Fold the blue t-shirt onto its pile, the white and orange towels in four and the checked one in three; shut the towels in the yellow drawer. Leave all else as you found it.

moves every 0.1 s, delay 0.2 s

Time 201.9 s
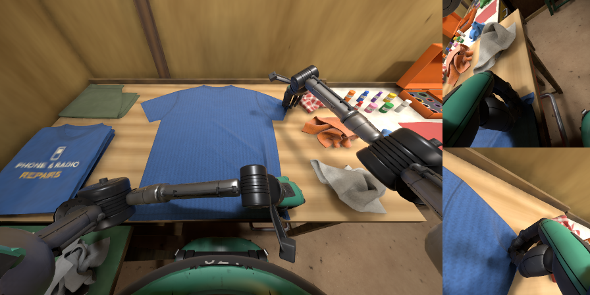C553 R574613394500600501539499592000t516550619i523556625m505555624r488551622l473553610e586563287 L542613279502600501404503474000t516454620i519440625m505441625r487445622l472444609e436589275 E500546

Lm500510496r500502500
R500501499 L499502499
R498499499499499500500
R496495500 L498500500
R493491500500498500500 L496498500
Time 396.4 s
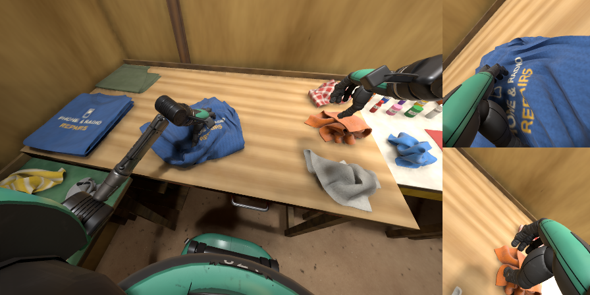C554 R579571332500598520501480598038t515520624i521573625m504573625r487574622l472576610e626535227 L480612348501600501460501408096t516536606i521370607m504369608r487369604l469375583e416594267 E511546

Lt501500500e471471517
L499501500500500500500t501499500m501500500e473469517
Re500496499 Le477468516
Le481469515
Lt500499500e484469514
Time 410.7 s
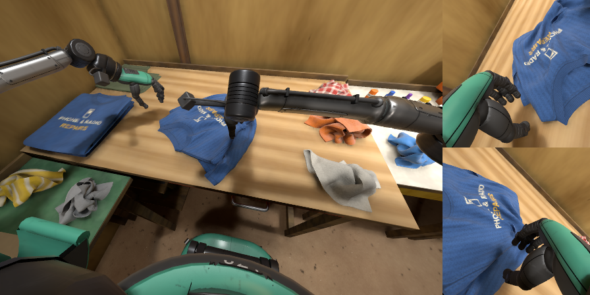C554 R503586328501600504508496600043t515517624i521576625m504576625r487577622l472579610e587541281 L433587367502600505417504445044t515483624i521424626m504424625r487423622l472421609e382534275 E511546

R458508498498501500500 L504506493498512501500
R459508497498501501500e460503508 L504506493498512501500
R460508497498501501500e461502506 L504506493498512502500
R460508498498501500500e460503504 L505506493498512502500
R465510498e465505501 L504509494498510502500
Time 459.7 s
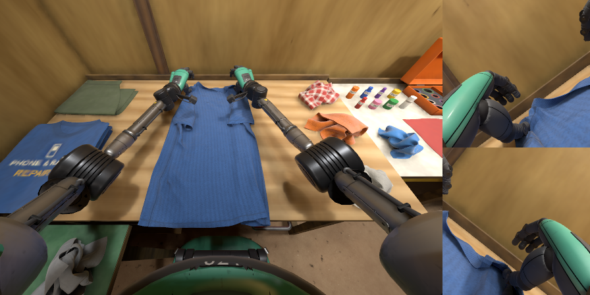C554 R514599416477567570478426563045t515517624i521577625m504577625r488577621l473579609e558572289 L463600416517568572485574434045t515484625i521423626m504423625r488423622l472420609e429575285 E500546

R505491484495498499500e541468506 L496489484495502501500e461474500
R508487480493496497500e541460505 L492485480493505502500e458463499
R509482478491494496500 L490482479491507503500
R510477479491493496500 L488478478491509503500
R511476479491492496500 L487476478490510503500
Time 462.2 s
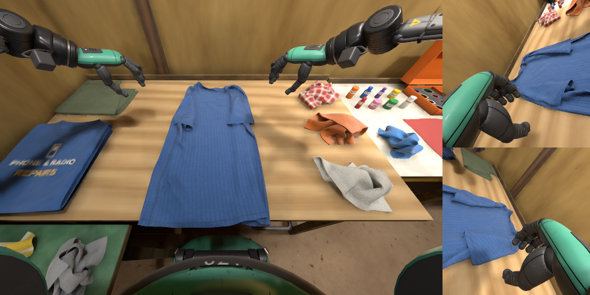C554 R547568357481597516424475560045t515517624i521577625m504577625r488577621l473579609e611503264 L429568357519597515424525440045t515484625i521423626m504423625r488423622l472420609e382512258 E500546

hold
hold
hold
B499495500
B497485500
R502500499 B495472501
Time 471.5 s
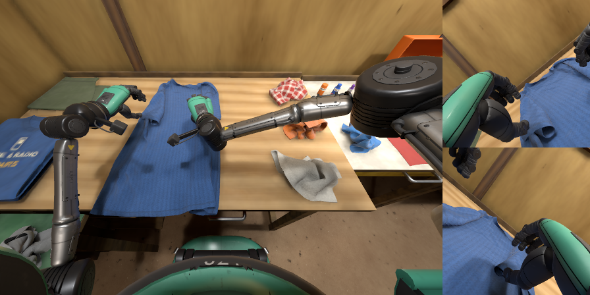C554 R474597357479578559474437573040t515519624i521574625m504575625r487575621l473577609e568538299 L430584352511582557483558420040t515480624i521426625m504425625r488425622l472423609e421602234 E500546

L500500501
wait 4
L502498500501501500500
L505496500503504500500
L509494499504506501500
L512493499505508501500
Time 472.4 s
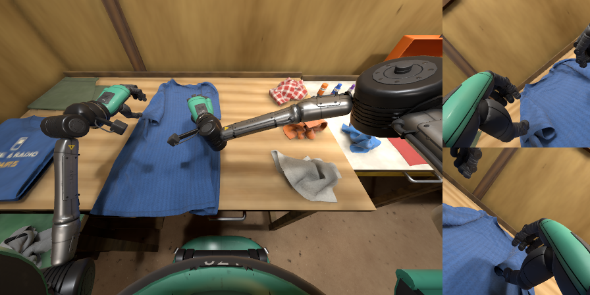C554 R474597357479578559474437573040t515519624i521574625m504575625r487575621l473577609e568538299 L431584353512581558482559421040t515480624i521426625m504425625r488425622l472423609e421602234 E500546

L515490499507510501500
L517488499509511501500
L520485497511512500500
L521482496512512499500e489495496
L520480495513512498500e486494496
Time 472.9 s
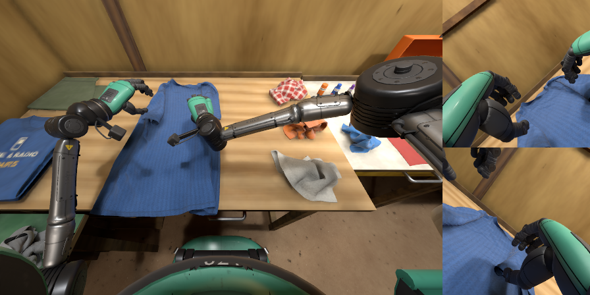C554 R474597357479578559474437573040t515519624i521574625m504575625r487575621l473577609e568538299 L438578353521573565469568434040t515480624i521426625m504425625r488425622l472423609e417601233 E500546

L518479494514512497500e486494497
L517478494515511496500e486494497
L514476494515508495500e486492497
R501499500 L510476494514506494500e485491496
L505478495513504493500e485491496
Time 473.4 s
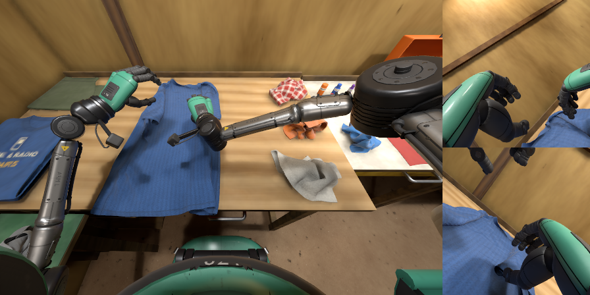C554 R474597357479578559474437573040t515519624i521574625m504575625r487575621l473577609e568538299 L449566350538554575461583461040t515480624i521426625m504425625r488425622l472423609e411598231 E500546

L500480498512501492500e485491497
L496484501509498491500e485491497
L492489503505495491500e486490497
L488494505502493492500e486490497
L486500507499492494500e487489497
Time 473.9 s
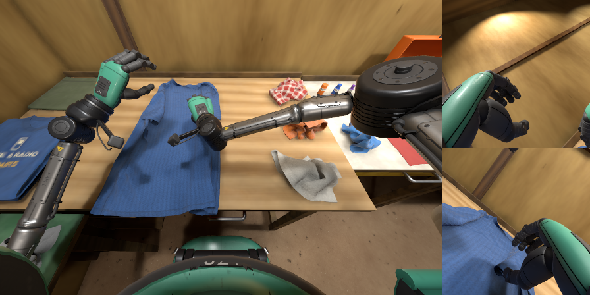C554 R474597357479578559474437573040t515519624i521574625m504575625r487575621l473577609e568538299 L450555349545532584472594480040t515480624i521426625m504425625r488425622l472423609e402593230 E500546

L484507509496490495500e487488498
L484514510493490496500e487488498
L485522510490490498500e487488498
L486526508487491500500e488488498
L487528505486492501500e489488498
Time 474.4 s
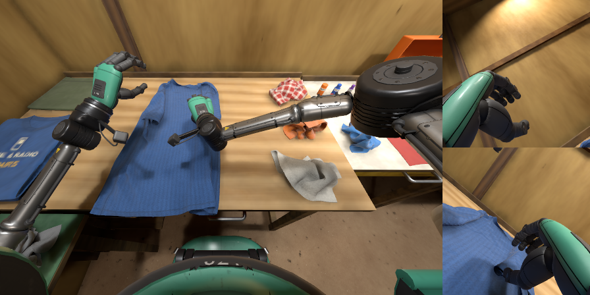C554 R474597357479578559474437573040t515519624i521574625m504575625r487575621l473577609e568538299 L441559354534534588485594469040t515480624i521426625m504425625r488425622l472423609e395587228 E500546

L489534503484494503500e489488499
L492534501484496504500e490488499
L494532498484497505500e491489500
L495530495485498505500e492490499
L497529494486499504500e493492499
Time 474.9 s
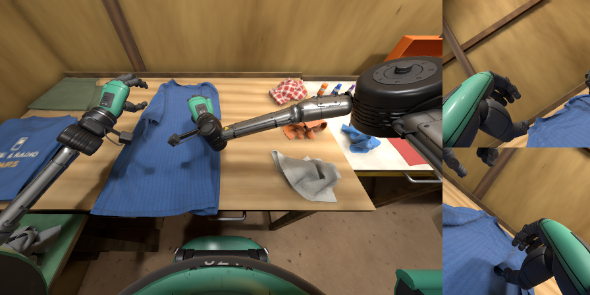C554 R474597357479578559474437573040t515519624i521574625m504575625r487575621l473577609e568538299 L435577356522557579487582444040t515480624i521426625m504425625r488425622l472423609e389581227 E500546

L498524494488500504500e494492500
L499520494490501503500e495493500
L500515494492501502500e496495500
L500511495495500502500
L500506497497500501500
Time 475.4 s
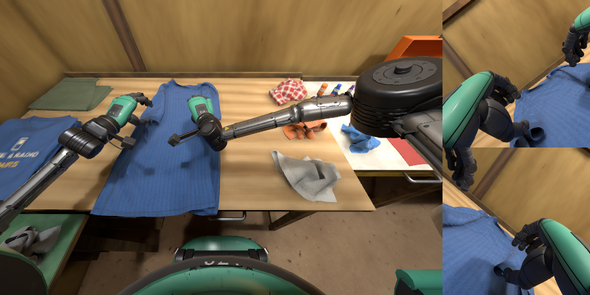C554 R474597357479578559474437573040t515519624i521574625m504575625r487575621l473577609e568538299 L434591353517575564482566427040t515480624i521426625m504425625r488425622l472423609e386577227 E500546

hold
hold
R500501501t500502500i500499500m500498500r500498500l500497500 L500502500t500498500i500501500m500502500r500502500l500502500
R499503502t500503500m500499500 L500504501t500497500m500501500
R498507503t501511498i500495499m500498499r500498500l500498500 L500508503t501490498i500505499m500502499r500502500
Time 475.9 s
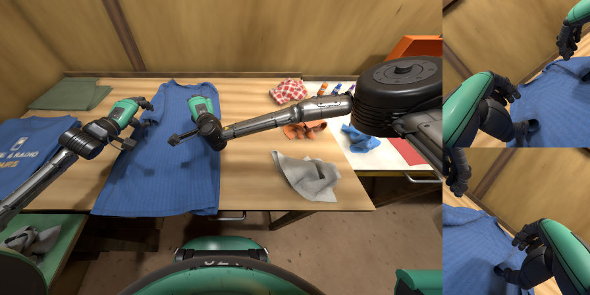C554 R474597357479578559474437573040t515519624i521574625m504575625r487575621l473577609e568538299 L433593351516578561481563425040t515480624i521426625m504425625r488425622l472423609e385575227 E500546

R498509504t500501500i500500501m501500500 L500511504t500499500i500501500m500501500
R498511506t500507499i500496500m500498500e493505501 L501514504t500493499i500504500m500503500
R497511506t499496501i500501501m500499501 L501515505t499504501i500499501m500501501
R498509507 L500513506
R498507508i500501500e497511499 L500510507
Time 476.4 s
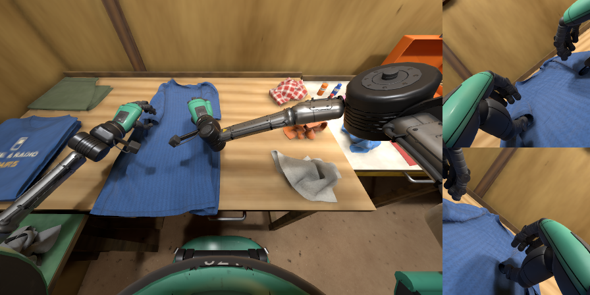C554 R473601359479578559474437573031t515526624i521571625m504572625r488573621l473574609e566540299 L434599353516578561481563425030t515474623i521430625m504428625r488427622l472425609e387578228 E500546

R499505509e500512498 L500506509
R501503510e501510498 L500503510
R502500511 L499501510500500501500
R501500510 L499501510
R500500510 L499501510
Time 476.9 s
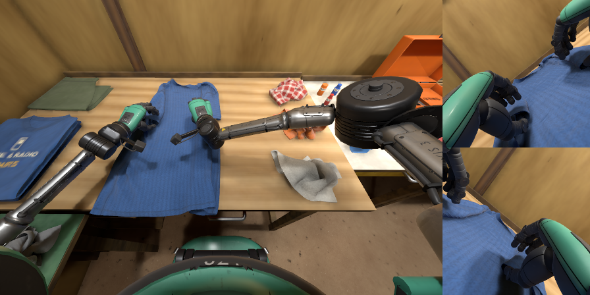C554 R472605364479578559474437573034t515522624i521572625m504572625r488573621l473574609e564545298 L434603358516578561481563425034t515478624i521428626m504428626r488427622l472425609e389580231 E500546

R500500509 L500500509
R501500506 L500500506
R501500504 L500500503
L500500501
hold
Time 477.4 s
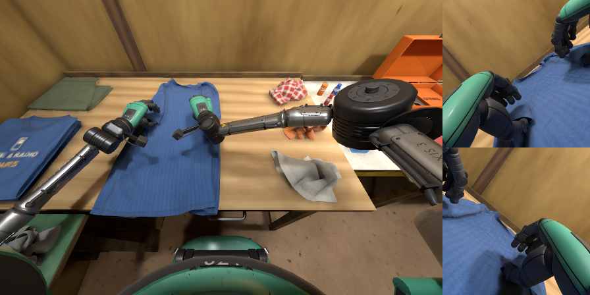C554 R473605368479578559474437573034t515522624i521572625m504572625r488573621l473574609e564546298 L433604362515578561480563425034t515478624i521428626m504428626r488427622l472425609e389580236 E500546

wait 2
L500499500
hold
Rt500502500i500499500m500499500r500496500l500496500 L500500500i500501500m500501500r500504500l500504500
R501501499t501507499i500497500m500498500r500493500l500494500 L500501499t501494499i500504499m500502499r500507500l500507500
R501501498t500504500i500496500m500496500r500497500l500496500 L500501498t500497500i500504500m500504500r500503500l500503500
R501502497t501507498i500496499m500498499r500496500l500496500 L500501497t501493499i500504499m500502499r500504500l500505500
Rt500499500i500499500m500499500r500499500l500499500 L499501497t500502500i501500500m500501500r500501500l500502500
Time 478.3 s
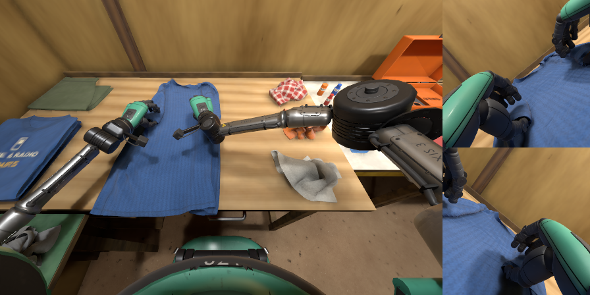C554 R473605369479578559474437573030t515526624i521570625m504571625r488568621l473570609e564546298 L433604362515578561480563425030t515475624i521431625m504430625r488432622l472430609e390580236 E500546

R501501498t500500501i500498500m500498500r500497500l500497500 L499501498t500498500i500503500m500504500r500503500l500503500
R501501498t500509498i500494499m500496499r500497500l500497500 L499501498t500498501r500504500l501504500
R501502497t502524492i499487496m500493497r500497500 L500502498t500498500i500504500m500504500
R501502497t504533486i499482494m500490497r500496500l500496500 L500502497t500497500i500504500m500505500r500505500l500505500
Rt503525489 Lt500496500i500504500m500505500
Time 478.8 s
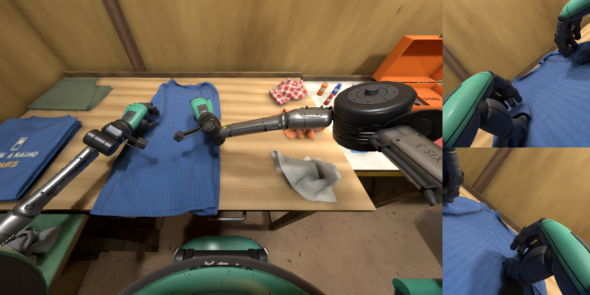C554 R473606367479578559474437573018t515532623i521564625m504566625r488564621l472566609e564547298 L433605361515578561480563425022t515472624i521435625m504435625r488436622l472434609e389580235 E500546

R500501498t502517492m500494499r500497500l500497500 L500501498i500504500m500505500r500505500l500505500
R500502498i500487495m500496499r500497500l500497500 L499501498t500497500i500504500m500505500
R501502498t502516492i500485495m500495499r500496500l500496500 L499502497t500496500i500504500m500505500r500505500l500506500
R501501498t502517492 Li500504500m500505500r500505500l500506500
Ri499484495m501495499r500497500 Lt499496500i500505500m500505500r500505500l500506500
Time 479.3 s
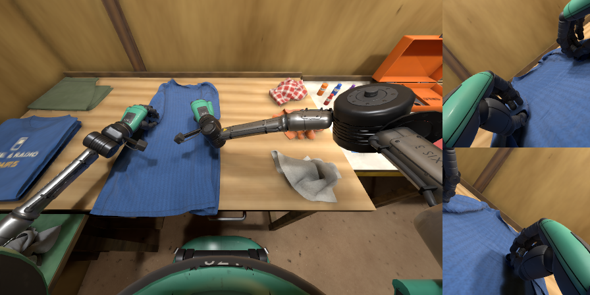C554 R474607366479578559474437573000t517547619i521560624m504558622r488560621l472562609e565548298 L432606360515578561480563425012t516468624i521440625m504442625r488442622l473441609e390581234 E500546

Rt502517492i499483494m501495499r500497500l500498500 Lt499496500i500505500m500505500r500505500l500506500
Rt502516491i499482493m501494498r500497500l500497500 Lt500496500i500505500m500505500r500505500l500506500
Rt502517491i499482493r500497500l500497500 Lt500496500i500505500m500505500r500505500
Rt502518491i498481493m500493498l500497500 Lt500496500i500505500m500505500r500504500
Ri497482493r500498500 Lt500495500i500506499
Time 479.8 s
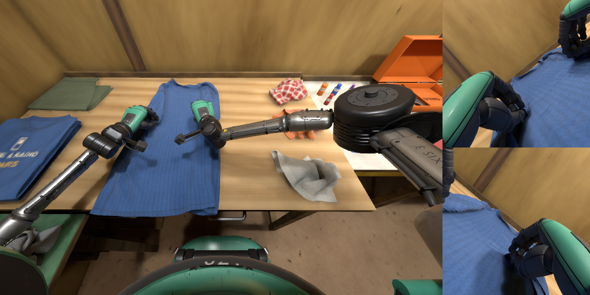C554 R474607366479578559474437573000t517549619i523559625m504556623r487555622l472557609e565548298 L432606360515578561480563425000t515462624i521447626m504449626r488450622l472450610e390581233 E500546

Rt502516491m500492497r500498500 Lt500494500
Rt502517491i496484493r500498500l500498500 Lt501492498m500503498
Ri497483493m501492497r500498500 Lt502480492i499512495m501507496
Lt504468484i497519491m501510494
Rt503517490m501491496 Lt505463480i497522489m501512493
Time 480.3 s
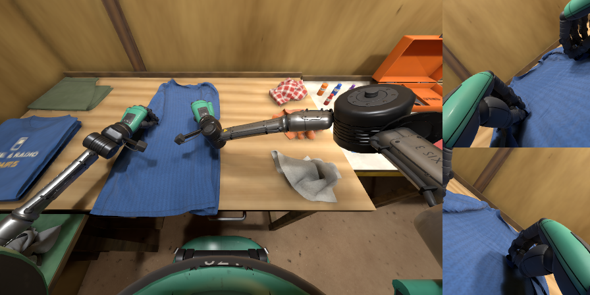C554 R474607366479578559474437573000t516552619i521556625m503556624r487553622l472554609e565548298 L432606360515578561480563425000t515461626i522449626m504451626r488453622l472451610e390581233 E500546

Rt503518490i499481492r500498500l500499500 Lt505465481i496520490m501511494
R501498500 L500498500
R501495500e501494501 L499496501
R503491502e502492501 L497492502
R504488503m501490496e504491501 L496489503
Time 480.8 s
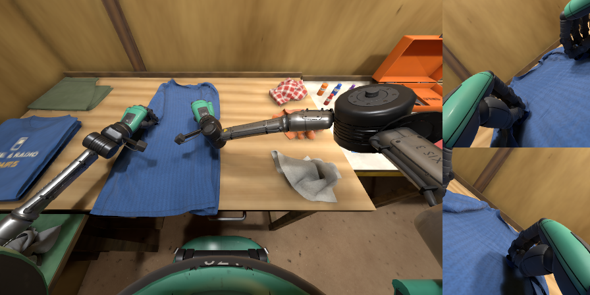C554 R474607366479578559474437573000t516552619i522556625m503556625r487551622l472553609e565548298 L432606360515578561480563425000t514457624i521451625m506452626r488453622l472451610e389581233 E500546

R505486503 L496485504
R506484504t503519489 L495484505
R506483504i498481492l500499500 L494483506
R505483504 L494483506
R505484504r500499500 L495484505
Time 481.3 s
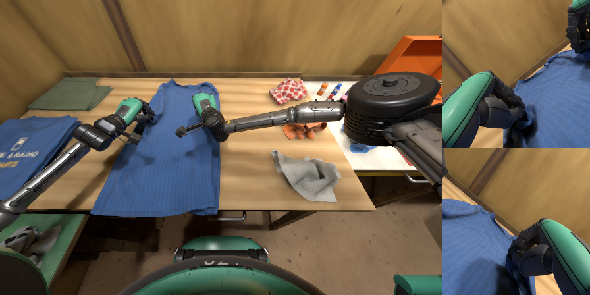C554 R476600368479578559474437573000t516552619i522556625m503555625r487550622l472552609e568543298 L430599362515578561480563425000t514457624i521451625m506452626r488453622l472451610e386577235 E500546

R505486503i494490495l500499500e505489500 L496486504
R504489502t502513492i494492496m501491496 L497489503
R502493501 L497492502
R501496501i496490495 L498496501
Ri498488494
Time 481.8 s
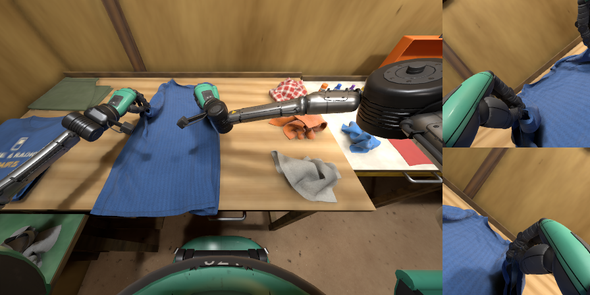C554 R479593369479578559474437573000t515558617i522548623m503553624r487549622l472551609e571538298 L428592364515578561480563425000t514457624i521451625m506452626r488453622l472451610e383571238 E500546

hold
Rr500499500
Ri496491496
hold
R501499500
R504498500 L497499501
R508496501500499500500i495491495l500499500 L493497503499501500500
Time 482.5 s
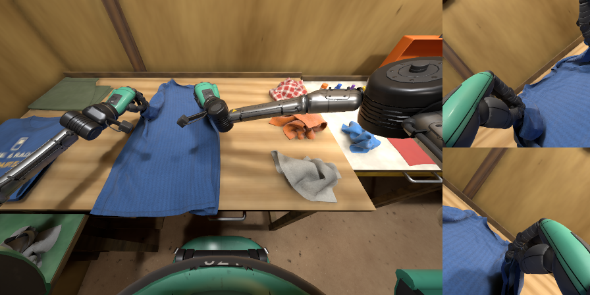C554 R479592370479578559474437573000t516559616i525546623m503553624r487548622l472551609e571538298 L427591364515578561480563425000t514457624i521451625m506452626r488453622l472451610e383570239 E500546

R514494502499498500500 L488495506
R520492503498498500500 L484493508499501500500
R523491504498497499500i497489495e521487494 L481492509498502501500
R525489504498497499500e523485492 L478490510498502501500
R527490504498497499500i498489494e523488491 L476491510498501500500
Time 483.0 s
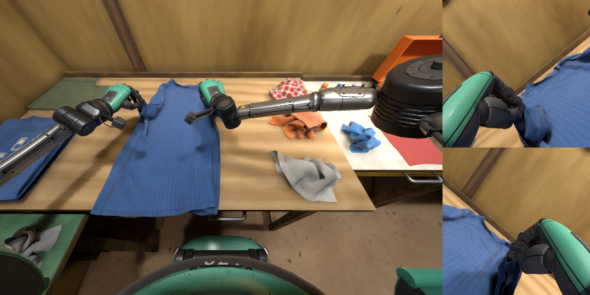C554 R484590370477579558472438573000t515558616i522547623m502553624r487548622l472550609e577536297 L423590367516579560479562424000t514457624i521451625m506452626r488453622l472451610e380564241 E500546

R527490504498497499500e522488490 L476491510498501500500
R527492505498497499500i499488494e522490489 L476493509498501501500
R526494505498496500500t506513493e520493489 L475494509498501501500
R526498505498496500500e519496489 L475499509499502500500
R526501506499496499500i497491496e518498489 L476501509500503500500
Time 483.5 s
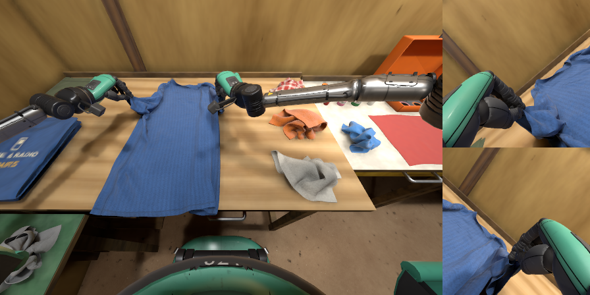C554 R498585373476581554467441574000t513558616i520545621m501552624r487548622l472550609e589529292 L411585372517581556477559423000t514457624i521451625m506452626r488453622l472451610e376549246 E500546

R527505507499496499500e516501490 L476506508500503500500
R527507507498496499500 L475507507500503500500
R527508507498497499500t503512492m502491495r500499500 L474508507500503500500e508514509
R526509507498496499500 L474508507
R526509507498496499500 L474508508501502501500
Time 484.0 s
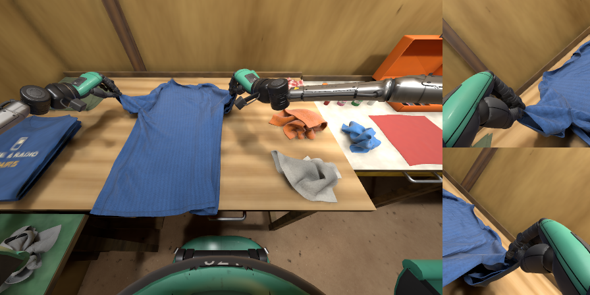C554 R512587376473583549460444573000t516560617i524546623m503553625r487548622l472550609e598529286 L397587376520582554473558423000t514457624i521451625m506452626r488453622l472451610e378555249 E500546

R526509507499496499500 L475510507500503501500
R524508506499497499500 L477508506500503500500
R521507506499497499500 L480506505
R515505504499498499500 L485504504500501500500
R509503502499499500500 L490503502
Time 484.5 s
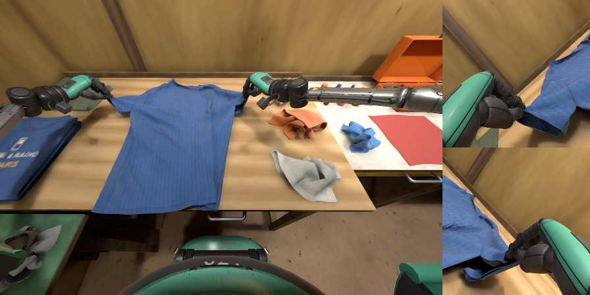C554 R526592380471585545454447571000t516560616i524546623m503553625r487547622l472550609e603532282 L384592380522581554469558425000t514457624i521451625m506452626r488453622l472451610e384561257 E500546

R504501501 L495501501
L499500500500500501500
hold
hold
hold
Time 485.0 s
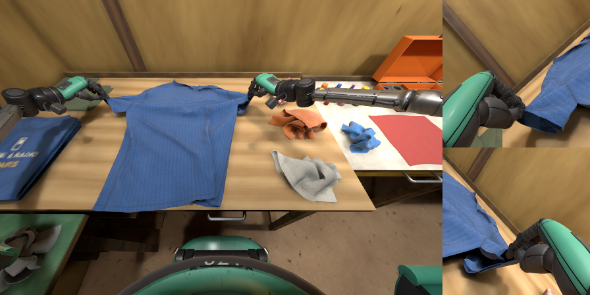C554 R530593381470585543453448571000t516560616i524546623m503553625r487547622l472550609e605534281 L379593382523581553468558425000t514457624i521451625m506452626r488453622l472451610e387561261 E500546

hold
hold
R499499500
hold
R500499500
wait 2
R502500500 L499500500
R504500501 L497500501
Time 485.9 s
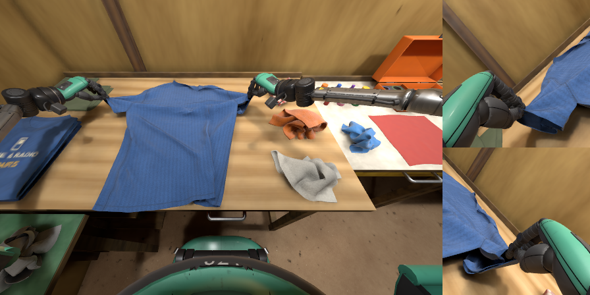C554 R530593381470585543453448571000t516560616i524546623m503553625r487547622l472550609e604534281 L379593381522582553468558425000t514457624i521451625m506452626r488453622l472451610e386561261 E500546

R507501502500499499500 L495501502
R509501503499499499500 L493501502500499500500
R511502503499500499500 L491502502500498500500
R512502504499501499500 L491502502
R513503504498500499500 L491502502500498500500
